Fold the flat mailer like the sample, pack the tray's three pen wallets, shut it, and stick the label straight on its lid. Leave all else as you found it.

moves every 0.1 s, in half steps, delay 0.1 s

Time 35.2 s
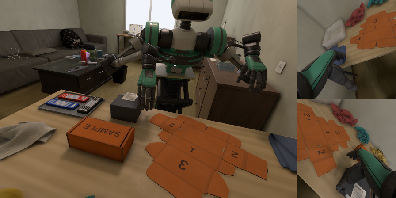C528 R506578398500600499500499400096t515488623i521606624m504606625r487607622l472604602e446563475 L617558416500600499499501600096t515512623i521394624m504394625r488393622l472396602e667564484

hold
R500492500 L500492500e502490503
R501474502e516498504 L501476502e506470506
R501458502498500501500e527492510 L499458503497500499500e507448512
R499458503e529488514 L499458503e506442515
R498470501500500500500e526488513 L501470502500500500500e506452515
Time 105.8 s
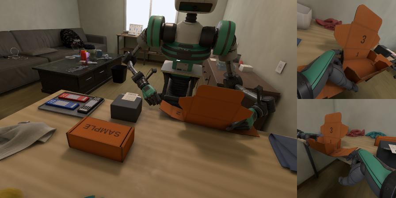C528 R524600431566572478506466406042t515508624i515586626m506543574r490540566l479539560e466571545 L597597396418551527534505594083t519514622i516378615m506456574r491460566l480462558e647582489

R506456474474474508500
R510460473474474508500
R514466476475472509500
R515470478475472509500
R513474479474472510500
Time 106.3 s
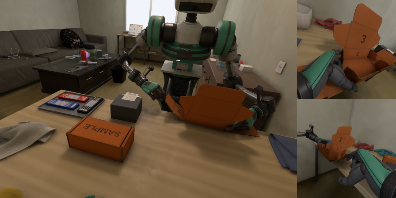C528 R526589425566572478530448420042t515508624i515586626m506543574r490540566l479539560e459569534 L597597396418551527534505594083t519514622i516378615m506456574r491460566l480461558e647582489

R513476479475474512500i501501499
R513478479476474514500
R516480479477472516500
R516482479477472516500
R518482478479472516500
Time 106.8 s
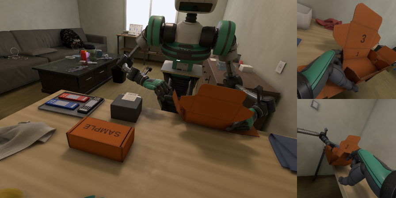C528 R529584421562575477554438443042t515508624i516586625m506543574r490540566l479539560e461572524 L597597396418551527534505594083t519514622i516377615m506456574r491460566l480461558e647582489

R518482476479472516500
R520482475479470516500
R521484476478470515500i499502501
R524486477480472514500
R527488478484476512500
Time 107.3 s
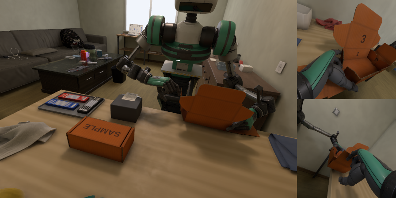C528 R533580416557579477572439469042t515508624i516586625m506543574r490540566l479539560e462573509 L597597396418551527534505594083t519514622i516378615m506456574r491460566l480461558e647582489

R529488479486482508500
R534492483490488503500
R539496484494494497500
R547502485494496490500
R553510484496498484500
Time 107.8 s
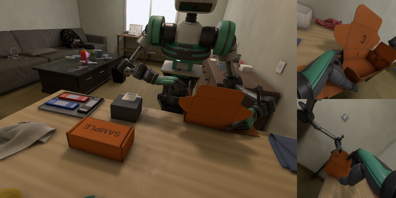C528 R542577411557579476579439487042t515508624i515586626m506543574r490540566l479539560e466574498 L597597396418551527534505594083t519514622i516378615m506456574r491460566l480461558e647582489

R554518485496498484500
R548522487495500487500
R542524492498500497500
R534524499500502504500
R522514502
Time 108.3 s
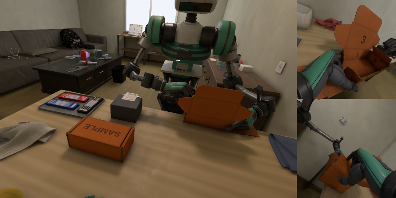C528 R554581409564573475573432490043t515508624i515587626m506543574r490540566l479539560e475579496 L597597396418551527534505594083t519514622i516378615m506456574r491460566l480461558e647582489

R509508500
Rt500502501
Rt500507500i501495500m500500499r500500499l500500499
Rt500508500i501493500m500500497r500500497l500500497
Li509507505
Rt500508500i501492500m500500497r500500497 Li510507505
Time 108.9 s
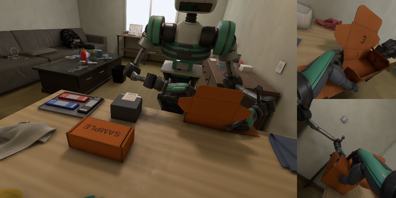C528 R556582409563573474574433490042t515509624i515587625m506543573r490540565l479539559e476579496 L597597396418551527534505594083t519514622i516378615m506456574r491460566l480461558e647582489

Rt500509500i501491500m500500497r500500497l500501498
Rt501511500i501490500m500500497l501501498
Rt501510500i501491500m500500497r500500497l501501498
Rt501508500i501492500m500500497r500500497l500501498
Rt500507500i500493500m500500497l500500498
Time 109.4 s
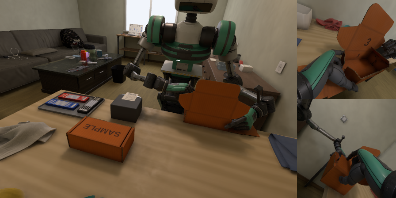C528 R556582409563574474574433490041t515509625i515587625m506543568r490540561l479540555e476579496 L597597396418551527534505594080t519514622i525382619m506456574r491460566l480462558e647582489

Rr500501498l500500498
Rt500506500i501494500m500501498l500501498
Rl500501499
Ri501493500r499501499
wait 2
R501512495504500516500t501517498i501483499m500500502r500500501l500499501 L495522503511500507500
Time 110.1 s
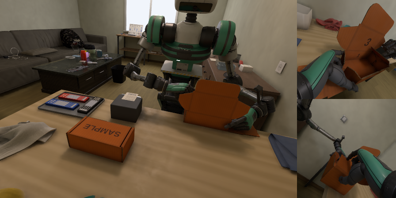C528 R556582409563574474574433490042t515509625i515588625m506544565r490542557l478541552e476579496 L597597396418551527534505594080t519514622i525382619m506456574r491460566l480462558e647582489

R501522493508502530500t501524497i502476498 L495522503515500505500
R501524493510502538500t502524496i502473497
R502524492510504538500t502523497i502471497r500500501
R504524491510504538500t502522497i502470496
R506524490510506538500t502522497i501470495
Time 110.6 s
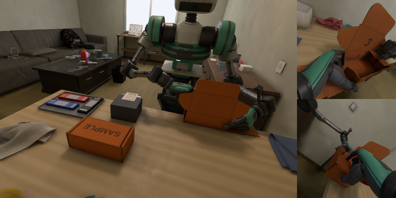C528 R555586409540589479588456484034t515515624i516584626m506544566r490541559l478540553e472574490 L597597396418551528534503594080t518514622i525383619m506456574r491460566l480461559e647582488

R507522492510506538500t502524494i501478494 L495522503
R507518496508504539500t501522494i501489497
R509520495508504539500t501521494i501491498
R512520493510504538500t502518495m500500499r500501499
R514520492509504536500t502515496m500500498r500501498l501501499
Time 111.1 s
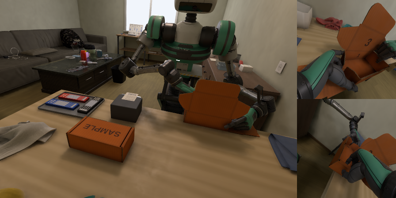C528 R553590409507599485597490478004t516531622i517557622m506544566r490541559l478540553e473568480 L597597396419551528534502594080t518514622i525383619m506456574r491460566l480461558e647582488

R514518492508504534500t501509498i499504501m500500497l501501498
R512516493507504533500t501505500i499509503r500501498
R511514496507504528500t501502500i499512503m500501498l500501499
Rt501500500i499509502
R505504497501500506500t501500500i499506501m500500501
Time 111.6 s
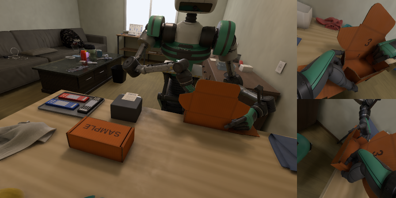C528 R554593408480598492595518474013t516528624i516566624m506545563r490543557l478542551e480563469 L597597396418551528534502594080t518514622i526383619m506456574r491460566l480461558e647582488

Rt501500500i499504501m500499503r500499502l500499502
Rt500499500m500499504r500499503
Rt500499500i500502500m500499504r500498504l501498503
Rm500500504r500499503l501499503
R498502497502502503500t500507499i501494499m500500503r500499503l501499503
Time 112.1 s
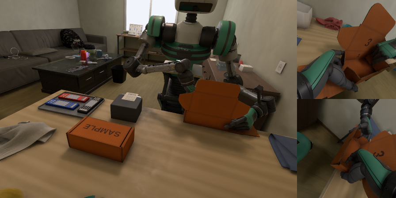C528 R555593408479597492595519474019t516524624i515572625m506544567r490541560l478540554e481563468 L597597396418551528534502594080t518514622i526383619m506456574r491460566l480461558e647582488

R495504499502502508500t501518496i502483496m500500501r500500501l500500501
R492504498503502510500t502527491i504473491m500500498r500501498l500501498
R491502500502500508500t502525491i503476492m500500497r500500497
R495500499501500506500t503526490i503483494m500500497r500500497
R495500499i502485495m500500497r500501497l500501498
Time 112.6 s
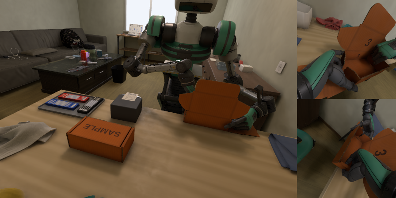C528 R553594408473596494593525474001t516535622i517557622m506545568r490541559l478541554e481562467 L597597396418551528534502594080t518514622i526383619m506456574r491460566l480461558e647582488

R495498499500500496500i502484494m500500497r500501498l500501498
R496498500498498488500t503525489i502481492m500500497r500501498
R496496500496498481500t503526489i503480492m500500497r500501498l500500499
R495494499495498480500m500500498
R496496498497498483500
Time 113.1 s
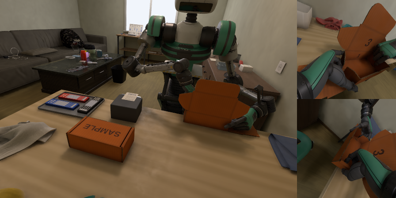C528 R553593409479598492595518474001t518536623i522556623m506548566r490543556l478542551e479563469 L597597396418551528534502594080t518514622i526383619m506456574r491460566l480461558e647582488

hold
Rt503528487i499481490
R497498499
hold
Ri503483492
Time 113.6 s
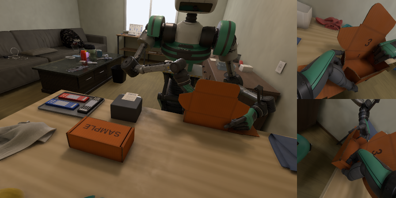C528 R553593409484598491596513475002t517535623i516555623m506549566r490543556l478542551e478564471 L597597396418551528534502594080t518514622i526383619m506456574r491460566l480461558e647582488

hold
R496500498500502496500t503524490i502486494
R494502497497500486500t503520492i501490496
R490504499493498476500t502517494i500493498
R490510499494498473500t502515495i500496499
R490518499496498477500t502514495i500497499m500498500
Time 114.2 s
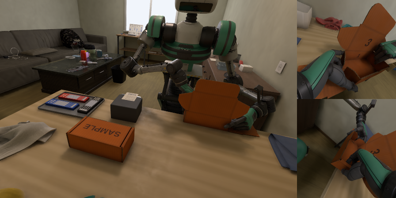C528 R553592409494599488597503476004t517534624i517556623m506549566r490543556l478542551e476565474 L597597396418551528534503594080t518514622i526383619m506456574r491460566l480461558e647582488

R490526499498500485500t502514495i500499499
R490530499t499513496i501495498
R490534499501502493500t499513496i501495498
R487536498501500490500i501496498
R487538498501500490500
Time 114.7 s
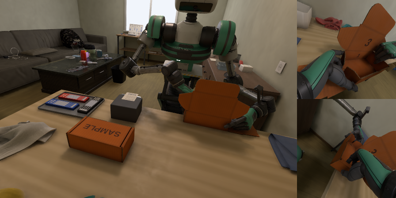C528 R553592409503599485597493477007t517531624i517556623m506550565r490543556l478542551e474567478 L597597396418550528534503594079t518514622i526383619m506456574r491460566l480461559e647582488

R487540498t499513497i500497499
hold
hold
R487532498504502500500
R487526498505502504500t500514496
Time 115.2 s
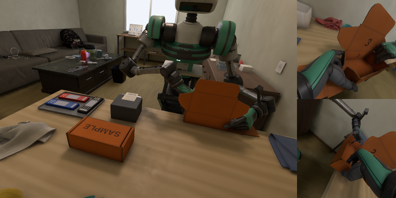C528 R553593408506599484597491478009t516530625i516557623m506550565r490543556l478542551e473568479 L597597397418550528534503594079t518514623i526383619m506456574r491460566l480461559e647582488

R487522498505502504500
R490518499504502502500
hold
R490518499502500499500
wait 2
R490506499t500516495i501493497
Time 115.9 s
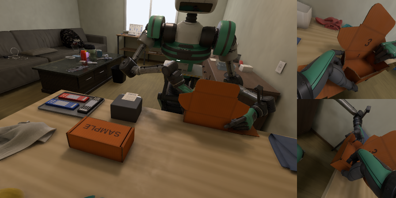C528 R553593409501599486597496477007t516531624i516557624m506550566r490543556l478542551e474567477 L597597396418551528534503594079t518514622i526383619m506456574r491460566l480461558e647582488

R489498501501502497500t501518495i502492497
R489494501499502489500t501518494i502490496
R491494500497500483500
R495498499497498479500t501513495i501490496m500498499
R496502498495498480500t501511496i501488496
